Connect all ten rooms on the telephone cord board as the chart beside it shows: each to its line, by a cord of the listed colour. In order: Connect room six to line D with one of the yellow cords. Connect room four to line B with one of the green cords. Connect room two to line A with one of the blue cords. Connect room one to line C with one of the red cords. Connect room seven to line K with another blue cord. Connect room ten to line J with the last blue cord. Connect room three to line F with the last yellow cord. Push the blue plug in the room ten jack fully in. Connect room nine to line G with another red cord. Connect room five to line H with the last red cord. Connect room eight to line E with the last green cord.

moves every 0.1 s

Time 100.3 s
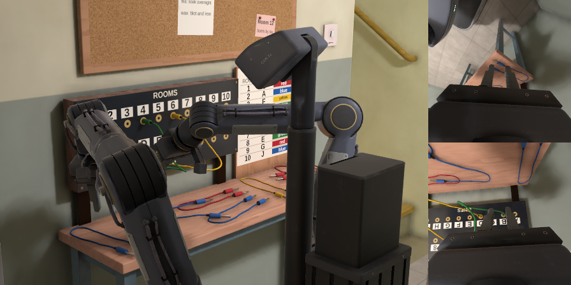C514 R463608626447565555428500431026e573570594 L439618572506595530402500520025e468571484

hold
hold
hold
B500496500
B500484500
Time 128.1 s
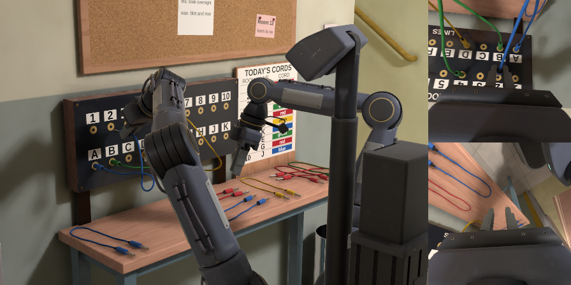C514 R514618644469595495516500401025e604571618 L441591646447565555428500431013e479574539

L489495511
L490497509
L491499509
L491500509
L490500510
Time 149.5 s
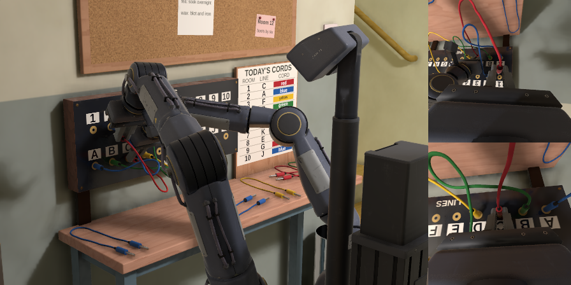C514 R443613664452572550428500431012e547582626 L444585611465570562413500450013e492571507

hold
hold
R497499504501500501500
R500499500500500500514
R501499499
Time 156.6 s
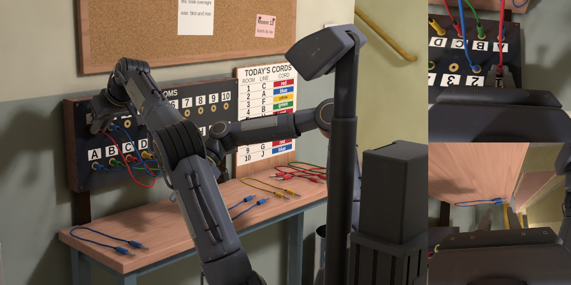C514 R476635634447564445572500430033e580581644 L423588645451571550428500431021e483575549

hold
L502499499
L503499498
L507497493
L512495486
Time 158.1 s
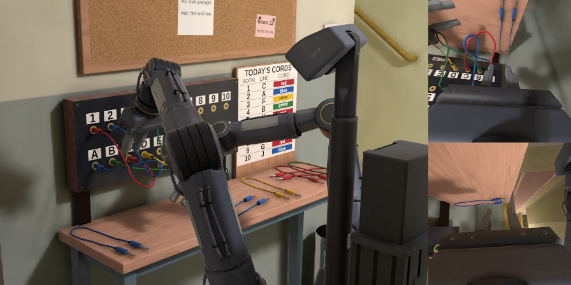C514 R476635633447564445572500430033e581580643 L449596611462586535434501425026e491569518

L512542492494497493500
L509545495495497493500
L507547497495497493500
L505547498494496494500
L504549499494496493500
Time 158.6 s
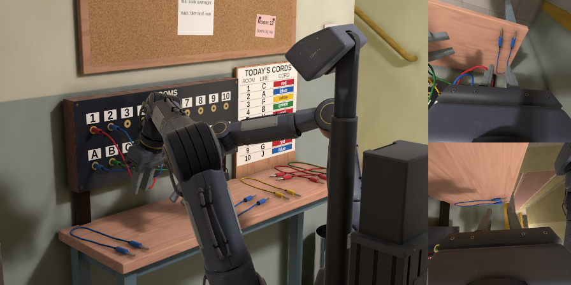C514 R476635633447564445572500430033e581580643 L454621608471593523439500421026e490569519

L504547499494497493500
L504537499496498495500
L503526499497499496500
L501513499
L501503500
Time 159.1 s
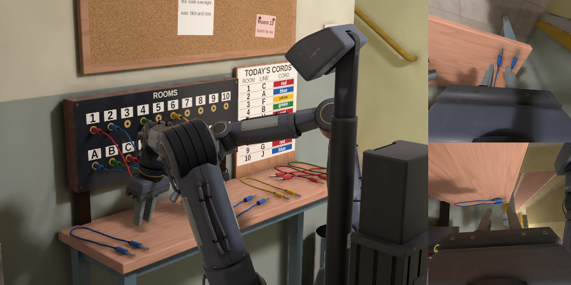C514 R476635633447564445572500430033e581580643 L455639608479597515442500419026e488570525

hold
hold
L502513498
L504527496500502500500
L504531495
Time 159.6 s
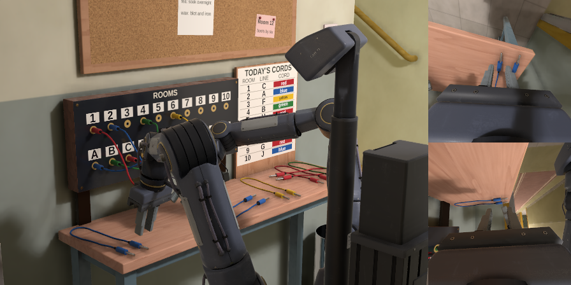C514 R476635633447564445572500430033e581580643 L456647608479597515440500420026e488570525

L503527496500502500500
L502521498
L501516499
L501509499
hold
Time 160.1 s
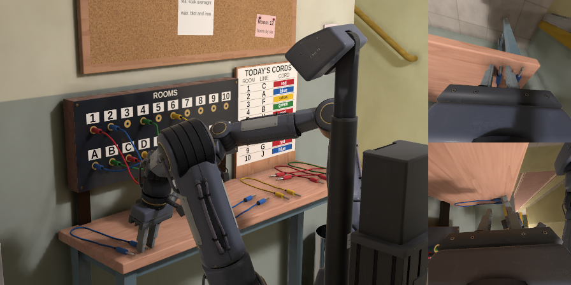C514 R476635633447564445572500430033e581580643 L457656607480597515440500420026e487570527

hold
L500499499501500500474
hold
L501499500
L501499500
hold
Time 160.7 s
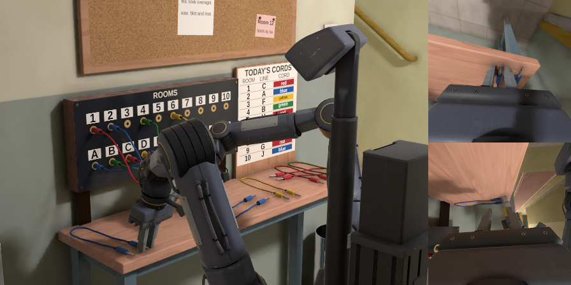C514 R476635633447564445572500430033e581580643 L457656607480597516440500420013e487570527

hold
hold
hold
R498500497 L500498499
R488506488 L500491500500501500500
R478511477 L500484500500502500500
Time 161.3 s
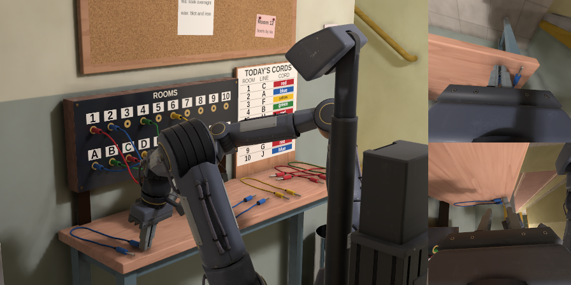C514 R474636631447564445572500430033e579581644 L457654607480597516439500421005e487570527

R473513472 L500484500500508500500
R474512474 L499489500500513500500
R485507484 L498493501500515501500
R496502494 L499495501500517500500
L499495501500517500500
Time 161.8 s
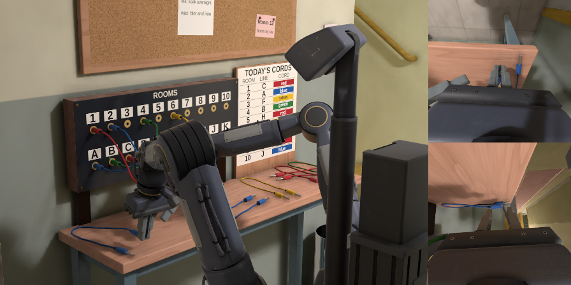C514 R463641621447564445572500430033e570583645 L456649607484597520422500437005e487570523

L499496501500517500500
L498496501500518500500
L498497500500518500500
L499497500500517500500
L499497501500517500500
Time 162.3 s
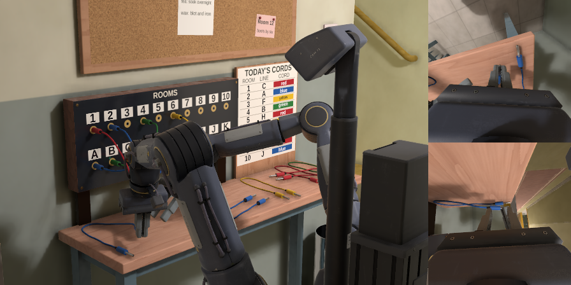C514 R463641621447564445572500430033e570583645 L455647608491597524406500466005e486571522

L499497501500517500500
L499497500500518500500
L499497500500518500500
L499498501501518500500
L499498500501518500500
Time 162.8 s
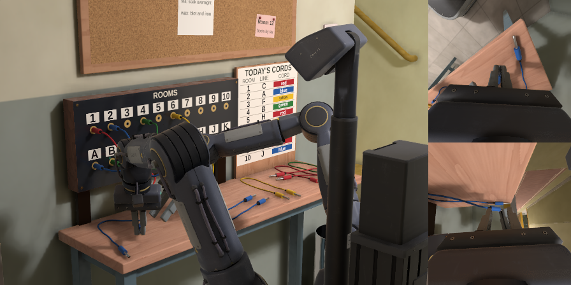C514 R463641621447564445572500430033e570583645 L454646609500597526400500500005e484571523

L498497500500518500500
L499497500500518500500
L499498500500517500500
L499498500500518500500
L499498500500518500500
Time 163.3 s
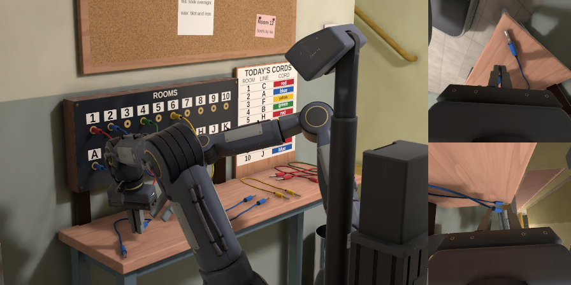C514 R463641621447564445572500430033e570583645 L452645609509597525406500533005e481572525

L499497499500517500500
L498497499500517501500
L498498500500518500500
L498498500500517500500
L499498499500514500500
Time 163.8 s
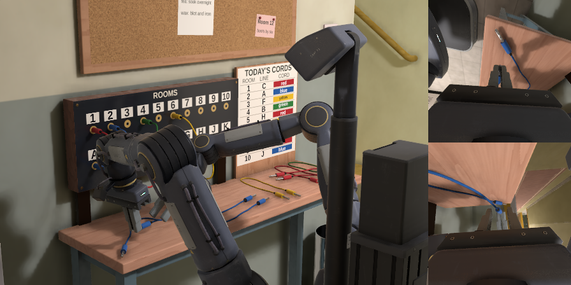C514 R463641621447564445572500430033e570583645 L451644609516597520422500562005e478574529

L500498499500510500500
L501499500500505500500
L501499500
hold
hold
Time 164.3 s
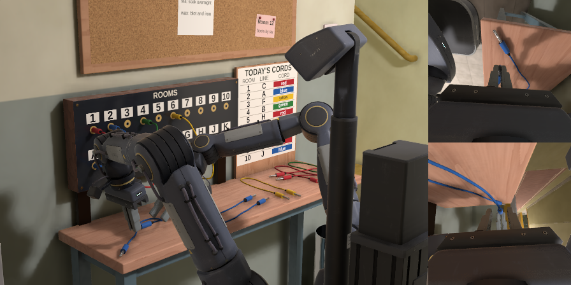C514 R463641621447564445572500430033e570583645 L451644609518597518428500569005e477574530

R494503493
R487506486
R484508482501500499500
R486507484
R492503490
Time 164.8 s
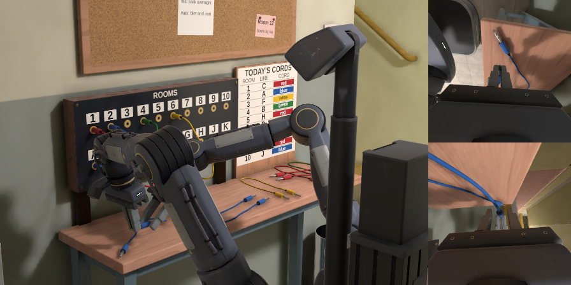C514 R456645614447565445572500431033e563584644 L451644609518597518428500569005e477574530

R498500497
hold
R501500500500500501467
hold
hold
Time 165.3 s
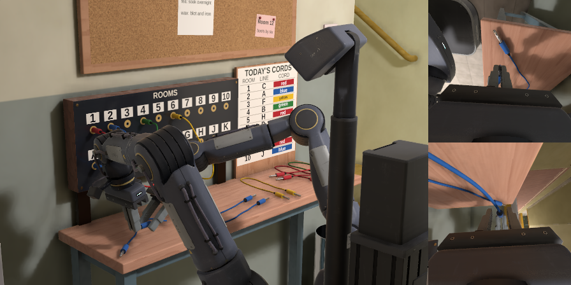C514 R456645614447565445572500430025e563585644 L451644609518597518428500569005e477574530

hold
hold
hold
L501499499500500500520
hold
hold
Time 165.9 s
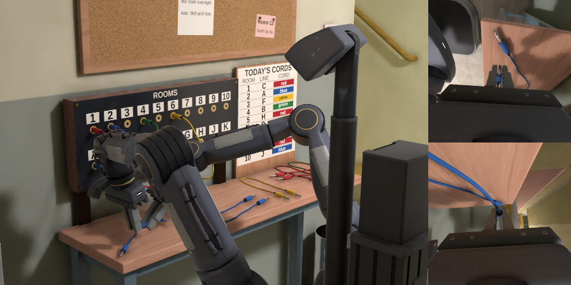C514 R456645614447565445572500430012e563585644 L451644609518597518428500569018e477574529

L501500500
hold
hold
L500498499
L497492496
L495487493500498500500
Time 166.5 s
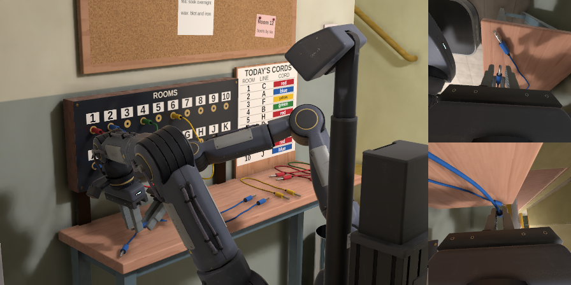C514 R456645614447565445572500430012e563585644 L450643608518597518428500569025e477574529

L494489491500493500500
L494492492501489500500
L495495492500486500500
L496497493500485501500
L496498493500485501500
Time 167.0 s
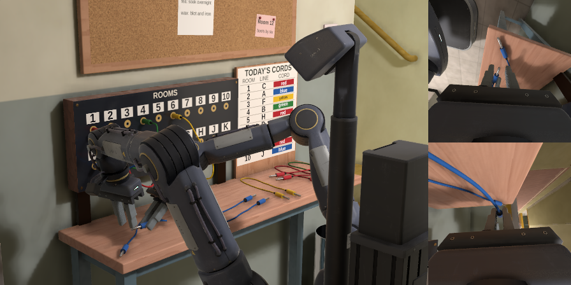C514 R456645614447565445572500430012e563585644 L447639604514597522415500553025e480573524

L497499493500484500500
L497499494500484500500
L497500494500484500500
L496499493500484500500
L496499493500485500500
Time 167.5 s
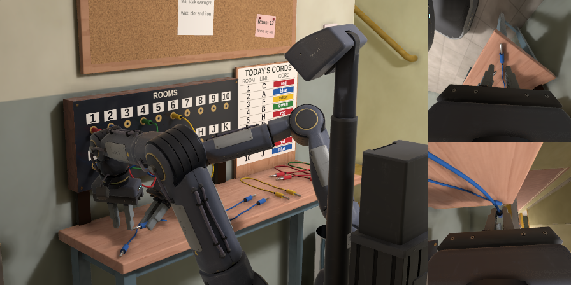C514 R456645614447565445572500430012e563585644 L445639601506597525403500525025e483572520

L497499495500488500500
L499499496500491500500
hold
L501500499500499501500
hold
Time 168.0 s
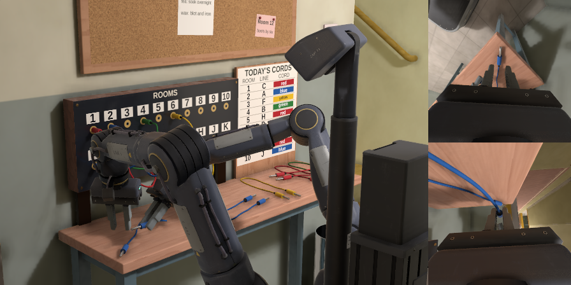C514 R456645614447565445572500430012e563585644 L443639599503597526401500511025e484571518

L501499500500500500500
L501501500
L500513498
L500526496
L501530496
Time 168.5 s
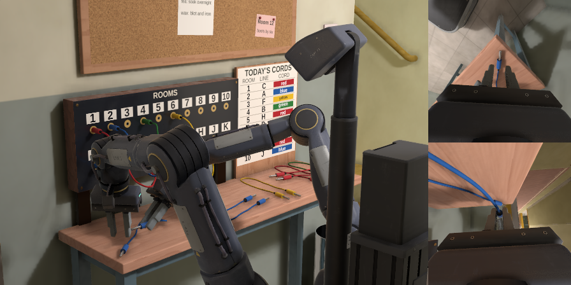C514 R456645614447565445572500430012e563585644 L443645598503597526401500511025e484572519

L501527496
L501522497
L500516499
L500508499
hold
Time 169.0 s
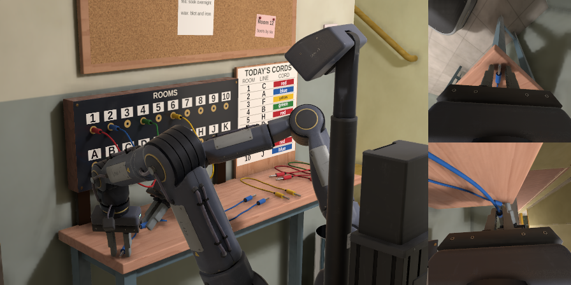C514 R456645614447565445572500430012e563585644 L443656597503597526401500511025e482572520

L501499500
L501499500500500500475
hold
hold
hold
hold
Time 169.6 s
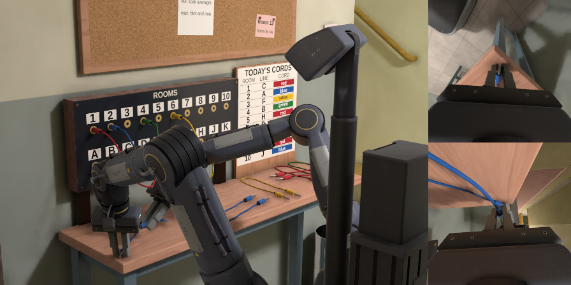C514 R456645614447565445572500430012e563585644 L443656597503597526401500511008e482572520

hold
hold
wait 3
R502488498 L502488499
R504475496 L504475497
R507462494 L505461495
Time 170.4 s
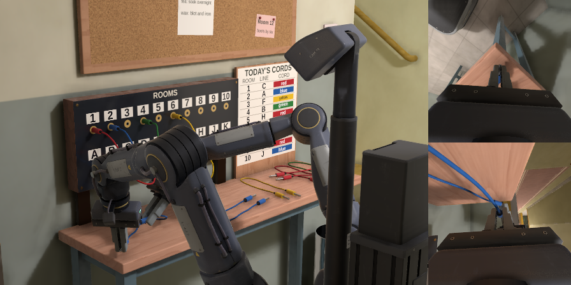C514 R457640613447565445572500430012e564583642 L444651597503597526401500511005e484572518

R509454495500501500500 L506452495
R512453499500503500500 L508449496500501500500
R515455504500506500500 L510450498500503500500
R520457512500510500500 L514451502501505499500
R524462518500512500500 L518454507501507499500
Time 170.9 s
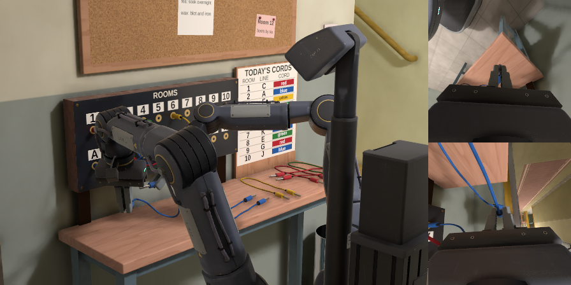C514 R464615615442565451565500424012e576576635 L448624595504596527401500515005e488571514

R527470525500514500500 L524459514501511499500
R529479530500515500500 L528466520502514498500
R530486535500516500500 L532474527503515498500
R531492538500516500500 L535482531503515498500
R530498540500516500500 L535491534503515498500
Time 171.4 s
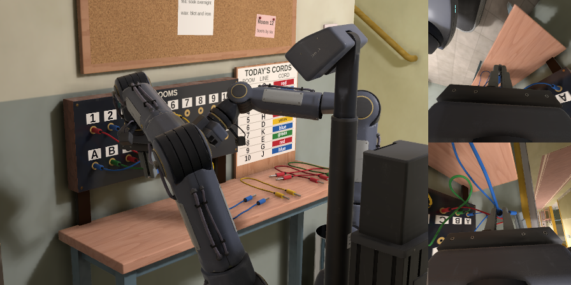C514 R480605632430564469540500409012e595572625 L464607607514595528408502539005e485571521

R530501542500516500500 L536497537503516498500
R531503543500516500500 L536500538503516498500
R532504543500516500500 L537501539503515498500e498503534
R532504543500516499500 L537502539503515497500e500504536
R531504542500516499500 L536502538503515498500
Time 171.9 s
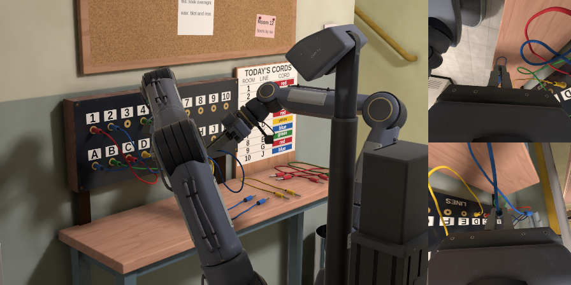C514 R497606655424564491511499401012e606571617 L484607628526593526424503564005e483572539

R531504543501517500500 L536502539503515498500
R531504542501516500500 L536502538503515498500
R532503543500516500500 L536502538503516498500
R533504544500516500500 L537502538503516498500
R532503542500516500500 L536502538503515497500
